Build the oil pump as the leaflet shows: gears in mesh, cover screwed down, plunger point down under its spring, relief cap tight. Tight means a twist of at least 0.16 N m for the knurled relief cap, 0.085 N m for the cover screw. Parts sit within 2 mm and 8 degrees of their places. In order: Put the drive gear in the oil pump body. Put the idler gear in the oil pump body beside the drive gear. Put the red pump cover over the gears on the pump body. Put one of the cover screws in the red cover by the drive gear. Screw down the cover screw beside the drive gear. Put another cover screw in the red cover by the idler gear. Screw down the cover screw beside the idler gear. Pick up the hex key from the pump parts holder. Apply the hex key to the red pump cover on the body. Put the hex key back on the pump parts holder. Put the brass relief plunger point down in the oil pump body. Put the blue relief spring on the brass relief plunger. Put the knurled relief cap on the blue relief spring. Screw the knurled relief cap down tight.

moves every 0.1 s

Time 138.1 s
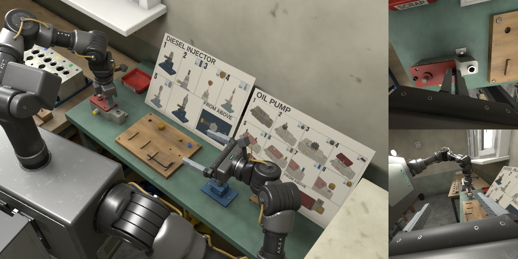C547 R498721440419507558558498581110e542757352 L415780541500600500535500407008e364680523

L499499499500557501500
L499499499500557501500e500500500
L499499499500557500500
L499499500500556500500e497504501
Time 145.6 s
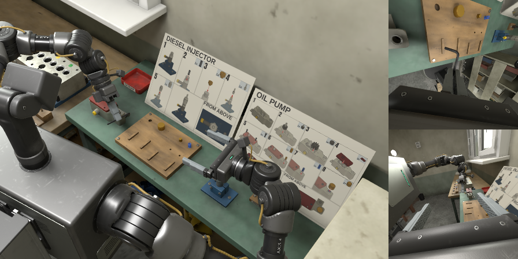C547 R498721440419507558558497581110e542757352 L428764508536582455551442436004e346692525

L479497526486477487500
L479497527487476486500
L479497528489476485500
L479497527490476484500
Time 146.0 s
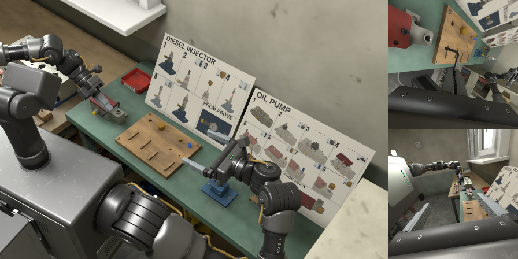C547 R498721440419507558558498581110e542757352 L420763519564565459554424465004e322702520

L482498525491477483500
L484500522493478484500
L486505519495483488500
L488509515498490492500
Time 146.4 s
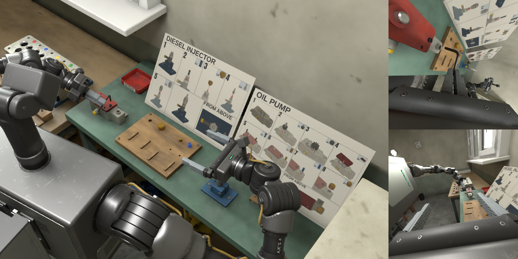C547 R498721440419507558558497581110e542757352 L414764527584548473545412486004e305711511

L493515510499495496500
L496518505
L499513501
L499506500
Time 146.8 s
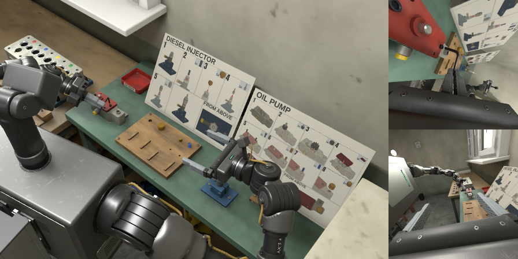C547 R498721440419507558558498581110e542757352 L412769529586545475544411487004e303714509

hold
hold
hold
L500502500
L500505500
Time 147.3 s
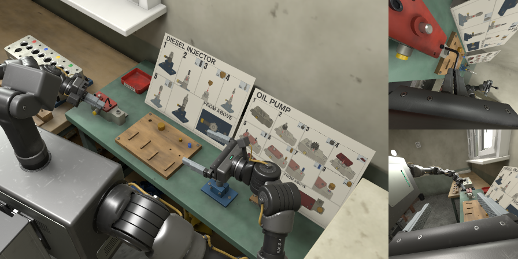C547 R498721440419507558558497581110e542757352 L412769529586546475544411487004e303714509

L500507499
L500507499e503498503
L500505500e503497503
Le502498502
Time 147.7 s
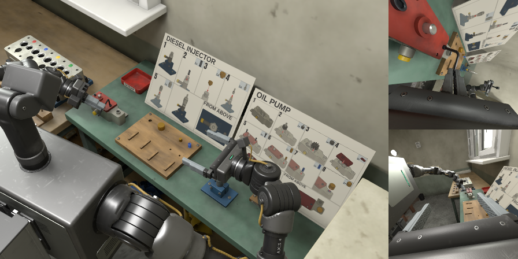C547 R498721440419507558558497581110e542757352 L412771529586545476543411487004e304714510

hold
hold
L500503501499500501500
L500501501
L500498501498501501500
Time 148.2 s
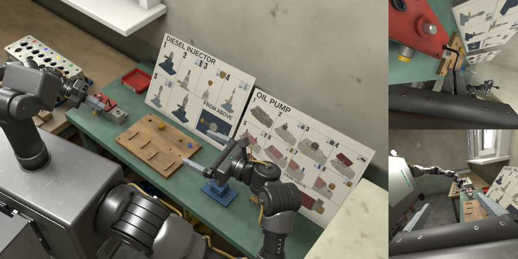C547 R498721440419507558558497581110e542757352 L412771529586545475543411487004e304714510

hold
L500502500
L500504499
L500504499500500501500
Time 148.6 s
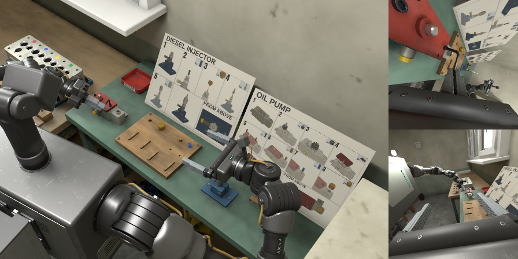C547 R498721440419507558558497581110e542757352 L412772529585545474543411487004e305714510

hold
hold
L498500500500505500500
L495500501500511500500
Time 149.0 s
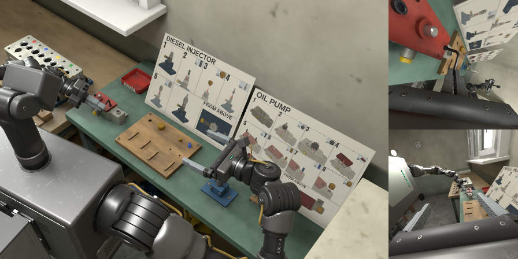C547 R498721440419507558558497581110e542757352 L412772529584546471543411485004e305714511

L494500502499515500500
L494500502499516501500
L492500503500517501500
L492501503501517501500
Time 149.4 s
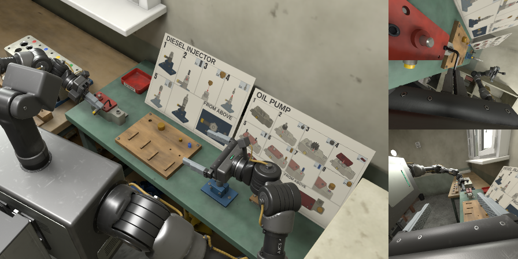C547 R498721440419507558558498581110e542757352 L410772530577545455540411478004e314711516

L492501504500517500500
L492500504500517500500
L493500504500515501500
L494500504501512501500
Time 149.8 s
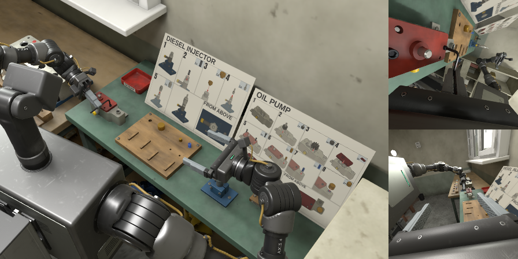C547 R498721440419507558558498581110e542757352 L407772532563545437533411469004e328706522

R498499500 L495500503501507500500
L496500502501503500500
hold
L497500501
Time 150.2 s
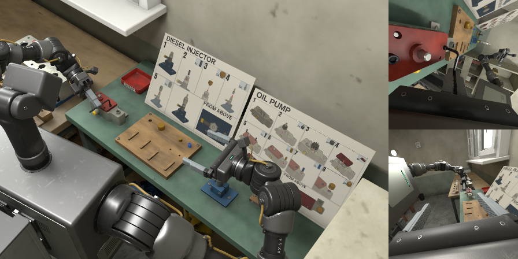C547 R498721440419507558558498581110e542757352 L407772532561546435532411467004e333704523

R499500500 L498500501
L499500500500498500500
L501500499500494501500
L502499498500491502500
L502498498500491502500
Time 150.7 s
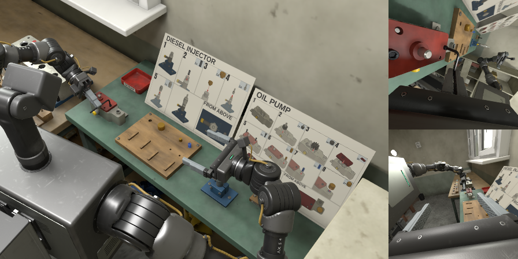C547 R498721440419507558558497581110e542757352 L407772532564547439535411469004e328706522

L502494498500494501500
L501488499
L498482501500497500500
L494482506500494500500
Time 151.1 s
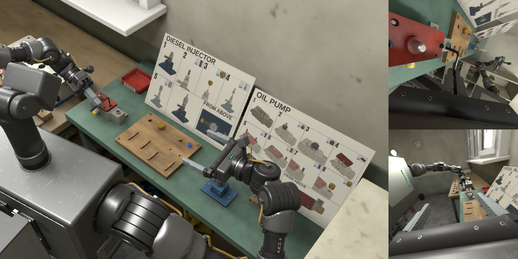C547 R498721440419507558558498581110e542757352 L408768531567547443538412472004e323705520

L490486511500489500500
L486493515500484500500
L484498517500481500500
L482499519500480499500
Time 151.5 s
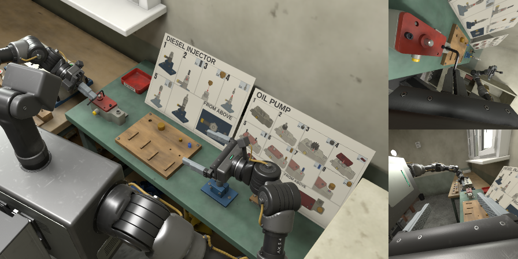C547 R498721440419507558558498581110e542757352 L404765536575548454542412478004e311707515

L484500519500481499500
L485502517500481500500
L488507513500485500500
L491513509
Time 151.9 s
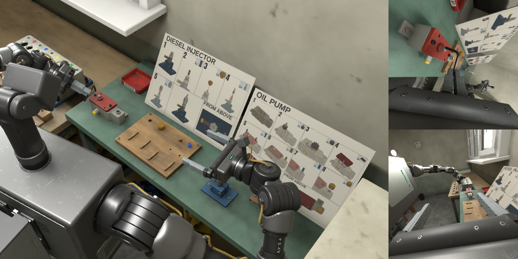C547 R498721440419507558558497581110e542757352 L397765543585547476546412490004e301709508

L495514504
L499509502
hold
hold
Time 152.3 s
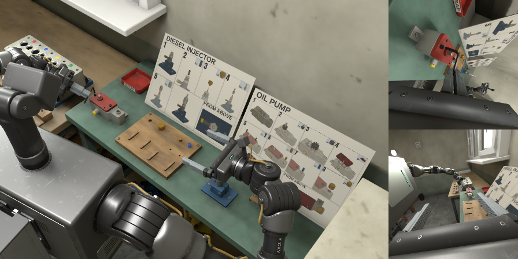C547 R498721441419507558558498581110e542757352 L396769544585547478546412491004e301711508

hold
L499502500500501500500
L498505500500502500500
L498507500500502500500
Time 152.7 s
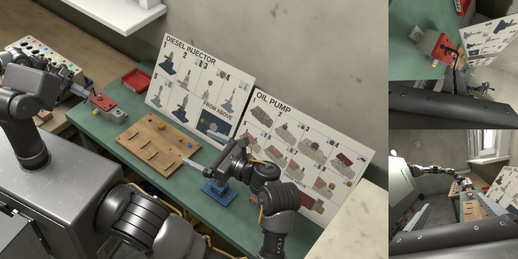C547 R498721440419507558558497581110e542757352 L396770544585547477546412491004e301711508

L499507500
hold
hold
hold
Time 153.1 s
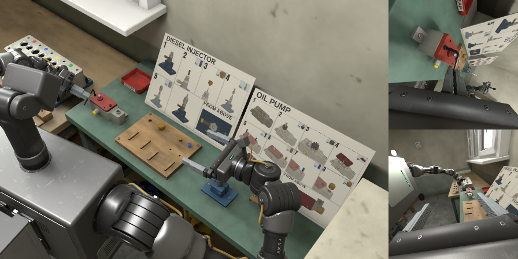C547 R498721440419507558558497581110e542757352 L395772544585547476546412490004e302712509

L498500501500506501500
L495500501500511501500
L494500501500515500500
L494501502500516500500
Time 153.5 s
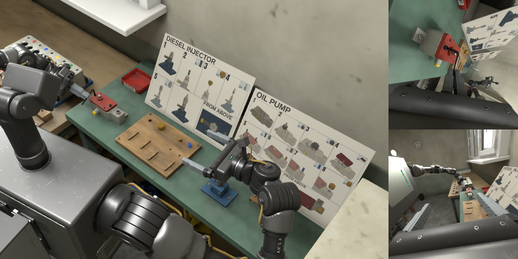C547 R498721440419507558558498581110e542757352 L394772545581547466545412485004e307710513

L493501502500517500500
L492501502500517501500
L492501503501517501500
L492501504501517501500
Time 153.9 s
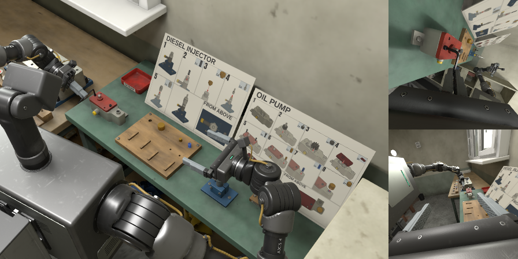C547 R498721440419507558558498581110e542757352 L392772546572546448540411476004e323705520

L493500504501515501500
L494500504501513501500
L495500503501508500500
hold
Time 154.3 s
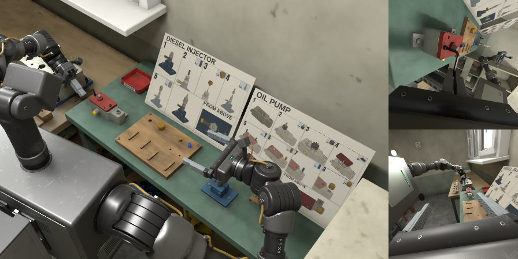C547 R498721440419507558558498581110e542757352 L390772547562547437536412469004e338702524

hold
L498500501
L498500501501501500500
hold
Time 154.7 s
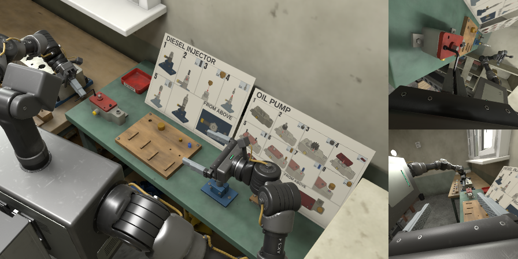C547 R498721440419507558558497581110e542757352 L390772547561547437535412469004e338702524

hold
hold
L500500499500496500500
L502500498500491500500
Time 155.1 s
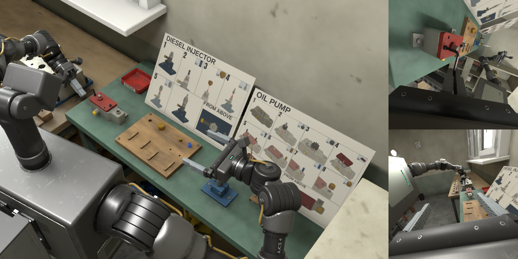C547 R498721440419507558558498581110e542757352 L390772547563547438537412470004e337702524

L503500498500489500500
L502498498500491500500
L501491499500494500500
L502484498500498500500
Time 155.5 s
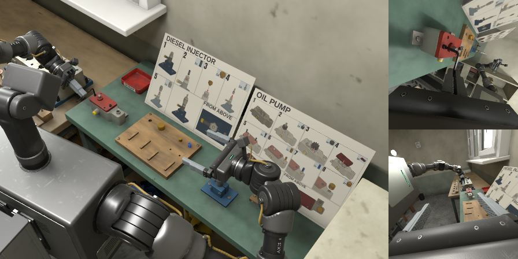C547 R498721440419507558558498581110e542757352 L391770546569547446540412474004e327703522

L507480493502502502500
L514481485504507505500
L524488473508514509500
R501500499 L531496464512520512500
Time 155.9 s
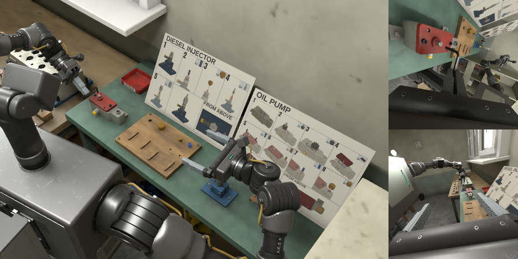C547 R498721440419507558558497581110e542757352 L397764539558557441542418462004e328695522

L537502458515523513500
L538503458517523513500
L539503458518523512500
L539503458519523510500
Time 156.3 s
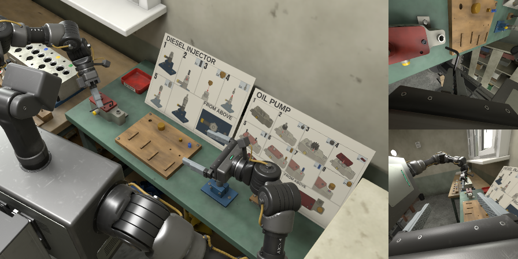C547 R498721440419507558558497581110e542757352 L412765522528578444538437432004e342684524

L539503459519523508500
R500500500 L539502460520523507500
L541502461520523505500
L542502460521523504500
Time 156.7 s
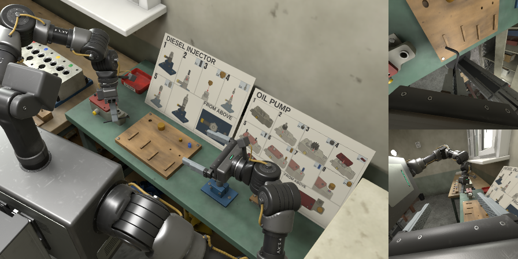C547 R498721440419507558558498581110e542757352 L428766507506592462518461409004e364676522

L543501461521522502500
L543501461521522501500
L543501462521523499500e566481470
L542503463521523497500e565483464
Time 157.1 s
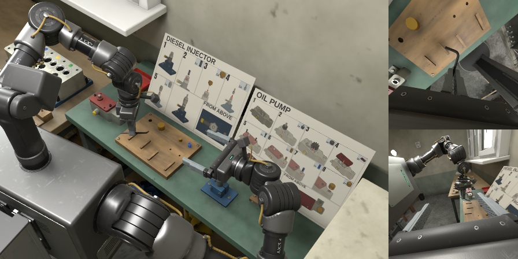C547 R498721440419507558558497581110e542757352 L445767492497599490488489401004e390669513

L539506468521523495500e558487463
L534511473520522494500e552494464
L529517479519523492500
L524523484519523491500
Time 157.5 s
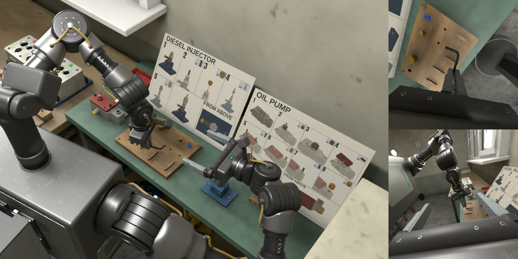C547 R498721440419507558558497581110e542757352 L458772481507598516459518411004e412665499

L517529490518522490500e529526485
L512531495516520489500e519540498
L507528498512516490500e509543507
L503521501509512493500e505531505
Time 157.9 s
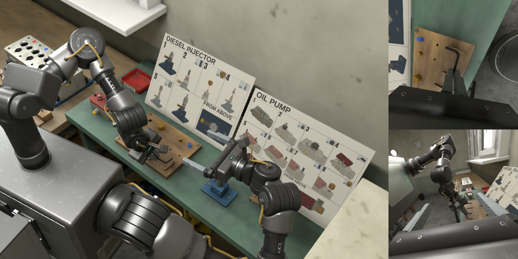C547 R498721440419507558558497581110e542757352 L463783479526592531442540429004e420678496

L500512501505506496500e502517503
hold
hold
L499500501500500500500
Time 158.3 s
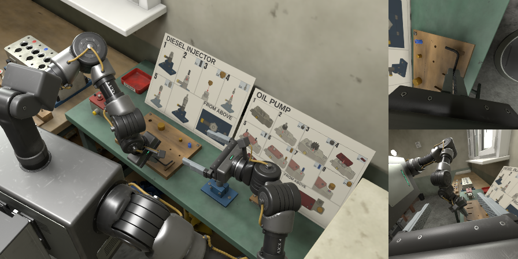C547 R498721440419507558558497581110e542757352 L463785479529590533441544433004e421682496

hold
hold
L500503500e499505502
L500506500e499513504
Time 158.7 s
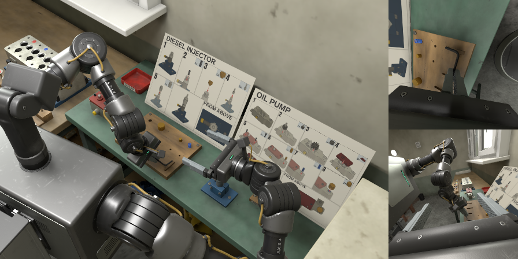C547 R498721440419507558558498581110e542757352 L463786479529590533441544433004e421683497

L500508500e498515505
L500507501e498515505
L499505500e499511503
L499502499500500500510
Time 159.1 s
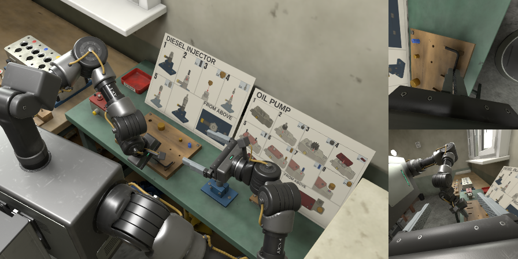C547 R498721440419507558558497581110e542757352 L463788480529590533441544433004e420688498

L499502499499500500507
hold
hold
L500501500500500500500
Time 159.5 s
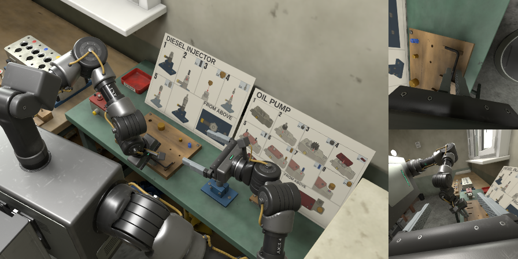C547 R498721440419507558558498581110e542757352 L462788479529590533440544433011e420688499

L500500500
hold
hold
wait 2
L498491498499497500500
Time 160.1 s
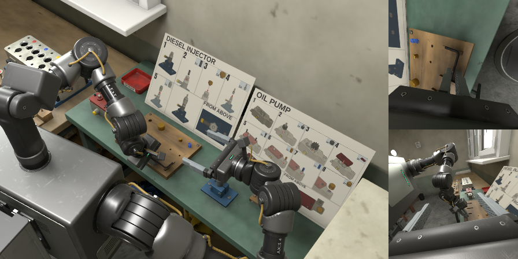C547 R498721440419507558558497581110e542757352 L462788479529590533441544432011e420688499

L498482498496492499513
L504479506491483498500
L513483517486473496500
L521490527481464493500
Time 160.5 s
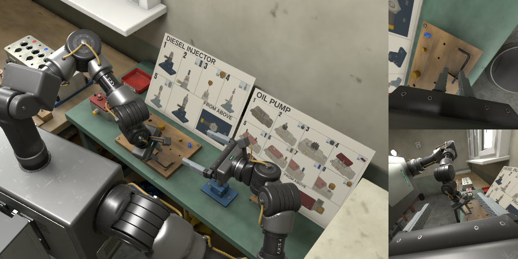C547 R498721440419507558558497581110e542757352 L465781483524593528463535414024e416684501

L526495532479458489500
L531499537480455485500
L533500538483455481500
L531500536487459480500
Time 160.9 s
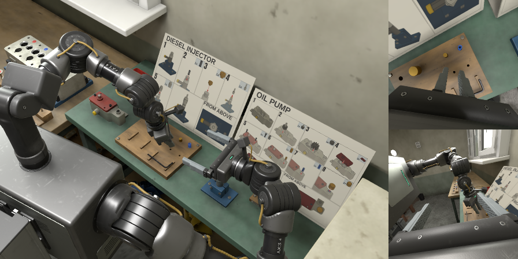C547 R498721440419507558558498581110e542757352 L477781497530594519525511404024e408691509

L526502531491465481500
L519505523495478487500
L512508514
L506506507
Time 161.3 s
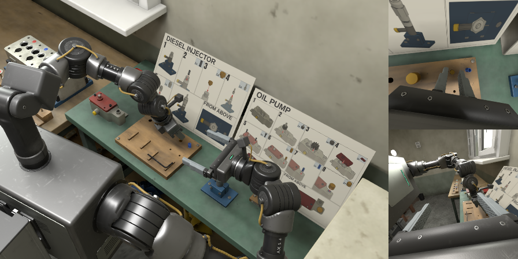C547 R498721440419507558558498581110e542757352 L484783505538590521550499413024e404698511

hold
L500500500501500500500
hold
hold
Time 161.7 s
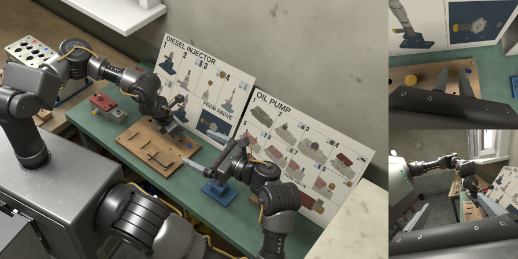C547 R498721440419507558558497581110e542757352 L484783505538590522549500413024e405699511

L500506500
L500512500
L499514499
L499511499
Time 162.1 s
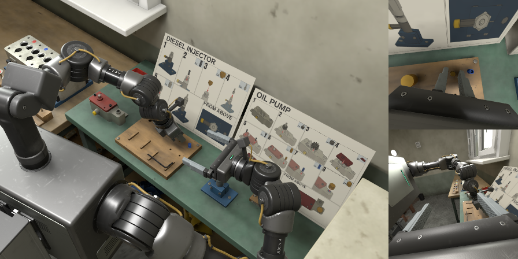C547 R498721440419507558558498581110e542757352 L484787505538590522549500413024e405701511

L500507499
L500503500
hold
L499500500500500500476
hold
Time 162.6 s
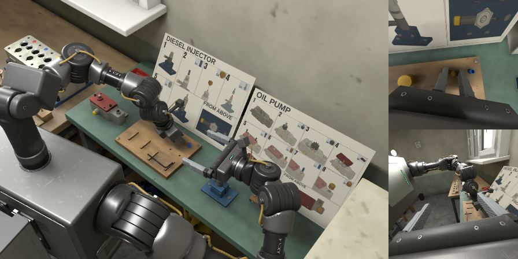C547 R498721440419507558558497581110e542757352 L484788505538590522549500413024e405703511

hold
hold
hold
hold
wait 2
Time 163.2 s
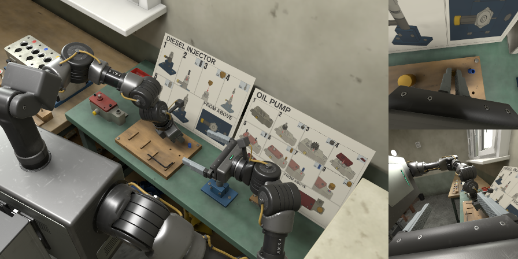C547 R498721440419507558558497581110e542757352 L484788505538590522549500413010e405703511

Re500501500 L500487500500499500500e501488500
L500474501500498500500e501479500
L497457502500495500500e499468500
L490449505500492500500e493464502
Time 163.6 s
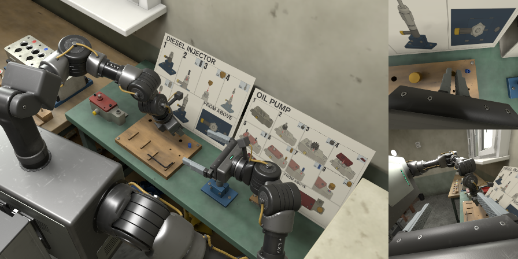C547 R498721440419507558558497581110e542757352 L484780505537590523552500415010e405696511

L472456513500489500500e479468509
L454470522500488500500e465475516
L441487529500488500500
L437495531500488500500
